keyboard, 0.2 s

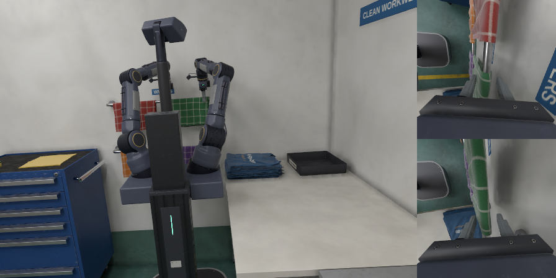R -38 138 1814, 1 97 26, 1 -26 97, 46. L -274 137 1817, 0 96 26, 2 -26 96, 46. Base. Camera 1420, -1 22 98, 100 7 0

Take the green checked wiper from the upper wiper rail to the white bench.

R> x10 L> x10
